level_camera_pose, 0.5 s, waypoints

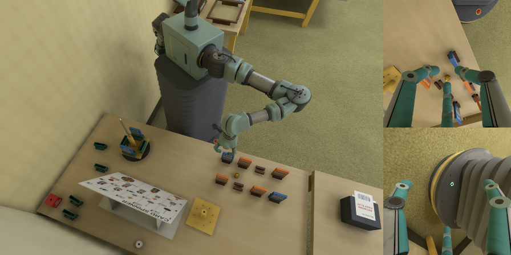R -140 1413 1225, 40 87 -28, 22 -39 -90, 142, tips 0 -82 147, 71 41 147, -71 41 147. L 159 922 448, -1 100 0, 32 0 95, 36, tips 0 26 146, 22 -13 146, -22 -13 147. Base. Camera 1820, -1 85 53, 100 1 0
R465853556540587472522461410142t500500500i500500500m500500500 L540731362499600500532500595036t500500500i500500500m500500500 B500500500

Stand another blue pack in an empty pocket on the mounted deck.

R465853557540587472522461410142 L546738363499600500533500594036 B500499500
